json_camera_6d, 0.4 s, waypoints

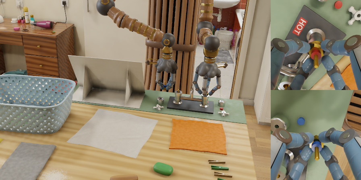R 175 -24 1935, -2 90 44, 75 -27 60, 23, tips 0 -19 178, 21 0 179, 0 24 179, -22 1 178. L 390 10 1808, -2 90 44, 92 19 -35, 32, tips 0 27 178, 24 -4 178, -7 -25 178, -26 4 179. Base. Camera 899, 2 -90 -44
{"right": {"position": [0.175, -0.024, 1.935], "rotation": [-0.656, -0.346, 0.671, 0.754, -0.271, 0.598], "gripper": 0.023, "thumb": [0.000, -0.019, 0.178], "index": [0.021, 0.000, 0.179], "middle": [0.000, 0.024, 0.179], "ring": [-0.022, 0.001, 0.178]}, "left": {"position": [0.390, 0.010, 1.808], "rotation": [0.398, -0.395, 0.828, 0.917, 0.194, -0.348], "gripper": 0.032, "thumb": [0.000, 0.027, 0.178], "index": [0.024, -0.004, 0.178], "middle": [-0.007, -0.025, 0.178], "ring": [-0.026, 0.004, 0.179]}, "base": [0.000, 0.000, 0.000]}

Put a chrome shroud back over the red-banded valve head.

{"right": {"position": [0.202, -0.039, 1.887], "rotation": [-0.996, -0.057, 0.071, 0.089, -0.441, 0.893], "gripper": 0.009, "thumb": [0.002, -0.001, 0.168], "index": [-0.002, 0.004, 0.165], "middle": [0.002, -0.005, 0.161], "ring": [0.003, -0.002, 0.164]}, "left": {"position": [0.395, -0.025, 1.791], "rotation": [0.396, -0.396, 0.828, 0.918, 0.194, -0.346], "gripper": 0.069, "thumb": [0.000, 0.045, 0.179], "index": [0.045, 0.000, 0.179], "middle": [0.000, -0.044, 0.179], "ring": [-0.044, 0.000, 0.179]}, "base": [0.000, 0.000, 0.001]}
